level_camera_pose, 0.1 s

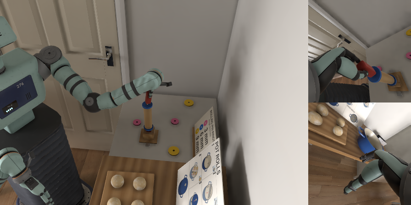R -423 1021 546, 0 100 0, 81 0 -59, 81, tips 13 -10 103, 18 89 104, 3 90 105. L -24 936 1052, -1 100 2, 34 2 -94, 12, tips 13 -22 105, 14 -55 105, 5 -38 53. Base. Camera 1262, 0 69 73, 100 0 0
R394755387500600500581500441081t500500500i500500500m500500500 L494734513499600502534502406012t500500500i500500500m500500500 B500500500

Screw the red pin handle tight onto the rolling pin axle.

L494733513499600502534502406000t500487496i502513496
